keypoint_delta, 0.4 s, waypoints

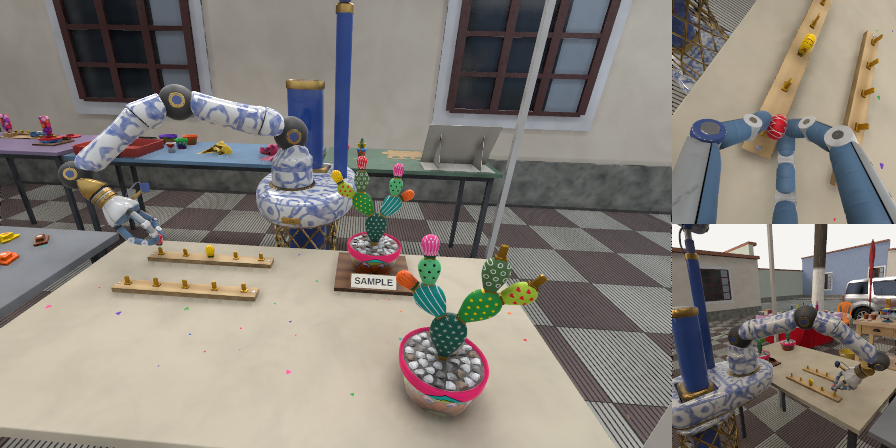R -502 437 839, 71 70 -5, -7 0 -100, 9, tips 0 -22 146, 6 5 144, -5 6 144. Base. Camera 506, 1 41 91, 100 -2 0

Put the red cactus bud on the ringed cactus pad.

R565377481500500500498500492t500525486i482482483m517481483 B500500500
